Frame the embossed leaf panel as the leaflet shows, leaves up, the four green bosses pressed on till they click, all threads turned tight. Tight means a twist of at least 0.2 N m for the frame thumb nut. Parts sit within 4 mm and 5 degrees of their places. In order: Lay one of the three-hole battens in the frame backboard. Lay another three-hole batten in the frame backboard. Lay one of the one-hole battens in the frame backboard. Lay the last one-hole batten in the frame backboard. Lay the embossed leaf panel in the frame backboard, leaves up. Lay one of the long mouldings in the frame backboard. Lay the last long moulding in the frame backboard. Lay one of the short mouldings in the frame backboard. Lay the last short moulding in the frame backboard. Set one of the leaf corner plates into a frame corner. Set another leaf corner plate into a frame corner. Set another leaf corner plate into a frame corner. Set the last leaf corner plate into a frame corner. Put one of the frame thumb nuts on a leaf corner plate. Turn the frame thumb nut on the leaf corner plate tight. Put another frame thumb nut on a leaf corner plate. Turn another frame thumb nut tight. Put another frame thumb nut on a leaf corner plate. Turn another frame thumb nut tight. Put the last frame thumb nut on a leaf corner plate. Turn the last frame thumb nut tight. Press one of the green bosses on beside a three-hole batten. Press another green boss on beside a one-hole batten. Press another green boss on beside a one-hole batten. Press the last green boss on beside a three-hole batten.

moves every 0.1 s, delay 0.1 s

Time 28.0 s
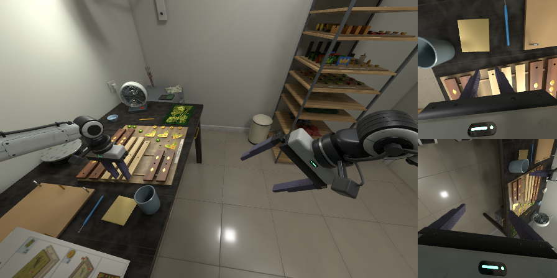C540 R538589316454582532429444542128e629532249 L406630340500600500401500511044e374542275

hold
B503500501
B514500502
B529500505
B542500507
B551500509
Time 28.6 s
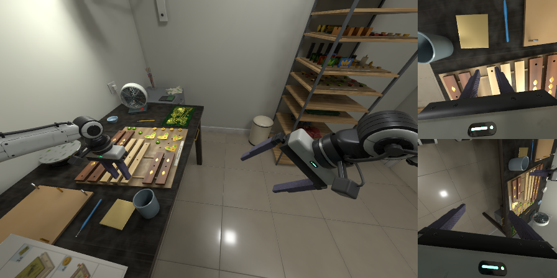C540 R538589316454582533429443542128e629532253 L405630340500600500401500511044e374542278

B556501509
B556501509
B550500508
B541500507
B529500505
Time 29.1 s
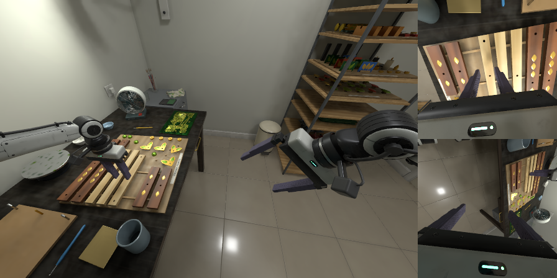C540 R538589316454583532429444543128e629532249 L405630340500600500401500511044e374542275

B515500503
hold
hold
hold
hold
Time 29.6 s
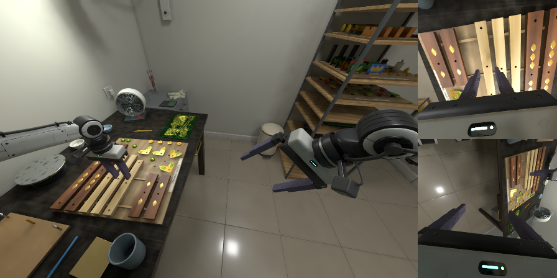C540 R538589316454582532429444542128e629532249 L405630340500600500401500511044e374542276

hold
hold
L500502500
L500511499
L500520498
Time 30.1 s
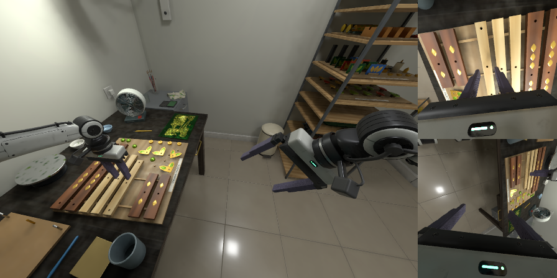C540 R538589316454582532429444542128e629532249 L405630340500600500401500511044e374542275

L500522498
L500519500
L500517500
L500514500
L500508500
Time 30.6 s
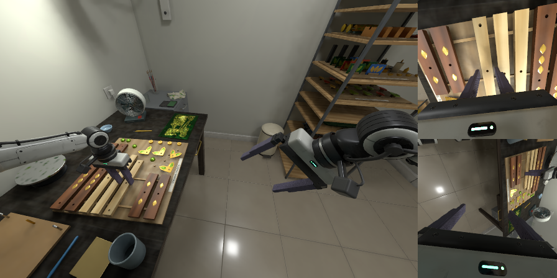C540 R538589316454582532429444542128e629532249 L406642340500600500401500511044e375546277

hold
hold
L500500500500500500460
L499500500500500500460
L500500500500500500460
hold
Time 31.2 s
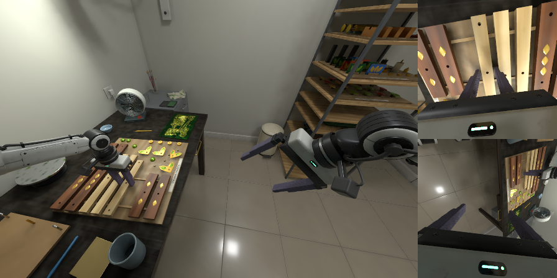C540 R538589316454582532429444542128e629532249 L405643340500600500401500511033e375547277

L500500500500500500467
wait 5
L500492500
L499482499
L494472496500498500500
L485468491500495500500
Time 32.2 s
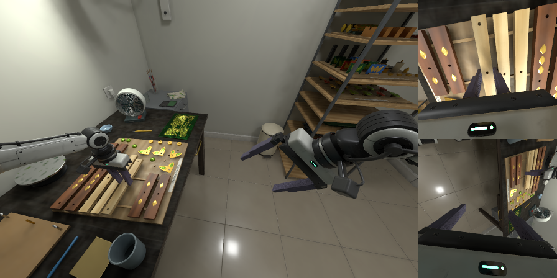C540 R538589316454582532429444542128e629532249 L405638339500600500401500511033e373544275

L469476481500487500500
L454490471499479500500
L447498468500473499500
L445500468500470500500
L445500467499468500500
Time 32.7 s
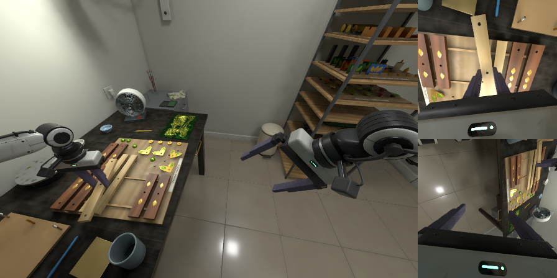C540 R538589316453582532429443542128e629532249 L383630326500600501403500474033e364540254

L446500467499466500500
L446501467500465500500
L445501467500465501500e496496470
L445500467500467501500e498498474
L446500468500469500500e499498478
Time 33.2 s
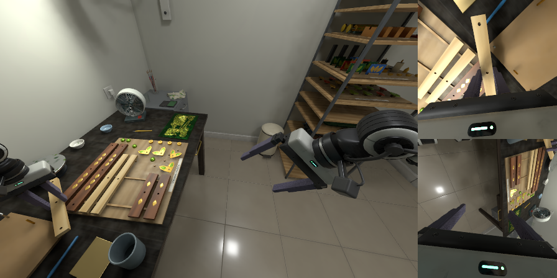C540 R538588316454582532429444542128e629532249 L352629308500600500440500420033e361536236

L447500468500472500500e499498484
L450500469500476501500e499500489
L458500474500483501500
L469500481500490501500
L483500490499496501500
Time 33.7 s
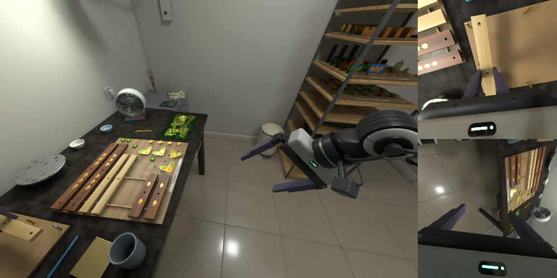C540 R538589316454582532429444542128e629532249 L326630292500600501480501402033e362536230

L494500497
hold
L500500500500500500500
hold
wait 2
L511500509
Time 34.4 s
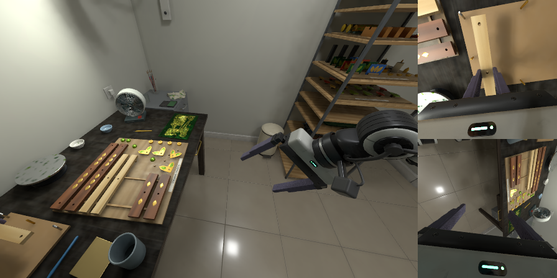C540 R538589316454582532429444542128e629532249 L323630290500600500482500402033e361536231

L522500518
L525500521500500500500
L524501519
L515505512
L506507505
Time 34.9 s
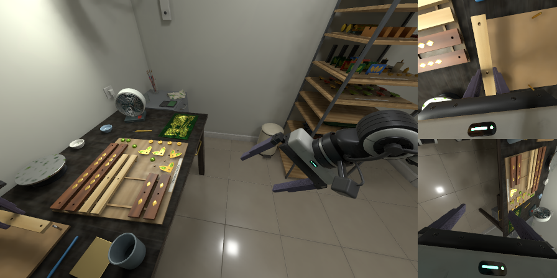C540 R538589316454582532429444542128e629532249 L334631299499600500482500402033e361537234

L502508502
L500508500
L500509500
L500511500
L500512500
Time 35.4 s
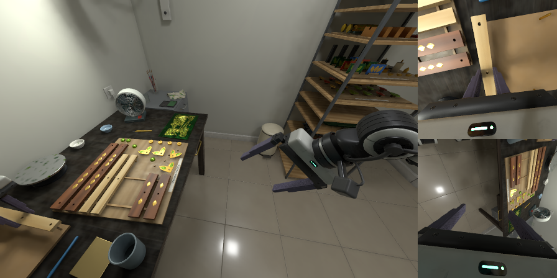C540 R538589316454582532429444542128e629532249 L335636300500600500482500402033e361537237

L500510500
L500506500
hold
hold
hold
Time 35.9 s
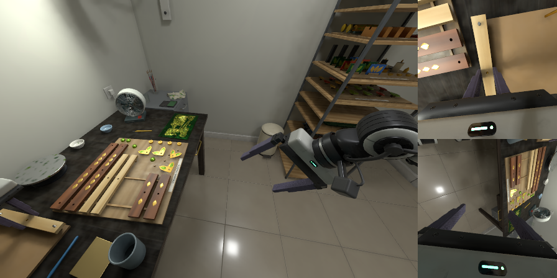C540 R538589316454582532429444542128e629532249 L335639300500600500482500402033e361537238

L500506500
L500512500
L500512501
L500508500500500500510
L500504500500500500508
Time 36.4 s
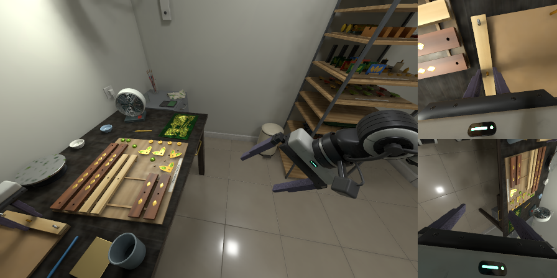C540 R538589316454582532429444542128e629532249 L335644300500600500483500402033e362538241

hold
hold
hold
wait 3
L500487500
L502474502500501500500
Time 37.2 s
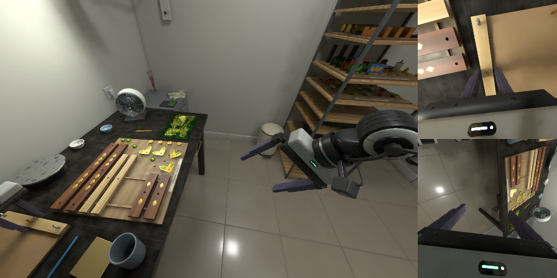C540 R538589316454582532429444542128e629532249 L335644300500600500483500402041e362538241

L510467510500506500500
L520468519500514500500
L528480528500523500500
L533494534500531500500
L534501534500534500500
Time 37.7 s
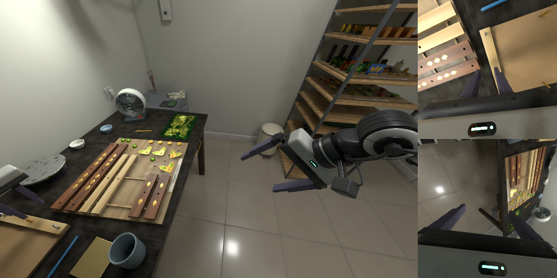C540 R538589316454582532429444542128e629532249 L344629310500600500457500410041e362538242

L531501532500534500500
L530501530499534500500
L530501529499534500500
L530501530500534500500
L530501531500534500500e509503530
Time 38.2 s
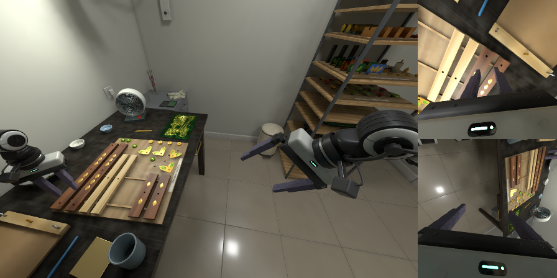C540 R538589316454583532429444542128e629532249 L362630327500600500410499456041e365541257

L533501533500533500500e512501533
L534500535501530500500
L530500530501522500500
L523501523500513500500
L512500513500506500500
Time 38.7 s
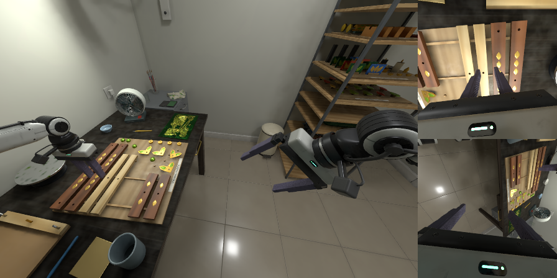C540 R538589316454582532429444542128e629532249 L379630344499600500400499508041e372542274

L504500504
hold
hold
hold
L499511500
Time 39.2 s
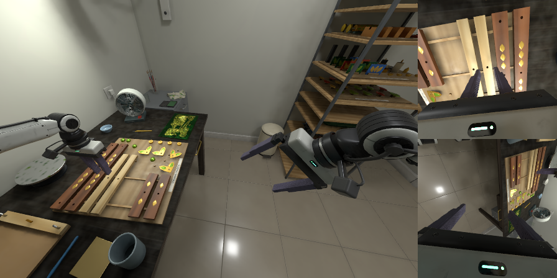C540 R538589316454582532429444542128e629532249 L381630346499600500401499511041e373542274

L499521499
L500522499
L500519500
L500516500
L500514500
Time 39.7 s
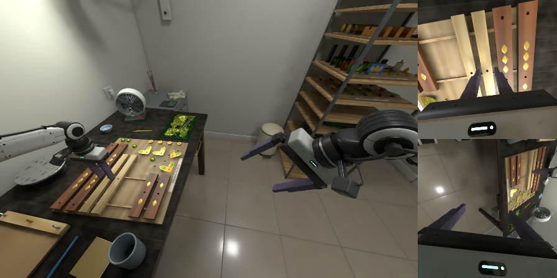C540 R538589316454582532429444542128e629532249 L381640346500600500401500511041e375546277

L500508501
hold
L500500500
L500500500500500500460
hold
hold
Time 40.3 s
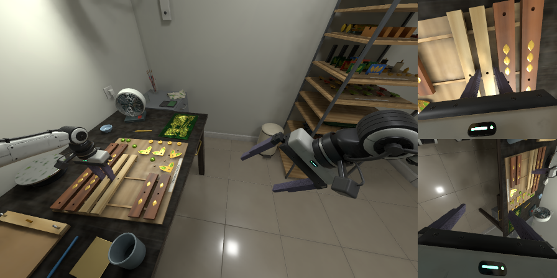C540 R538589316454582532429444542128e629532249 L381643346500600500401500511041e375547277

hold
hold
hold
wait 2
L500493500
L499484499
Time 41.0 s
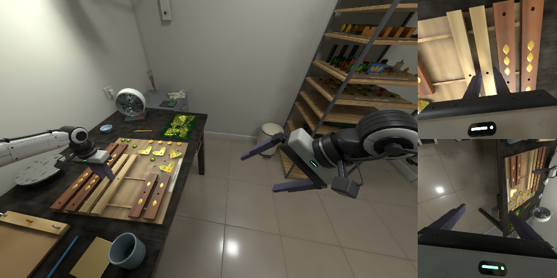C540 R538589316454582532429444542128e629532249 L381643346500600500401500511033e375547277

L497474496
L492469491
L479476477
L466487463
L460495457500501499500
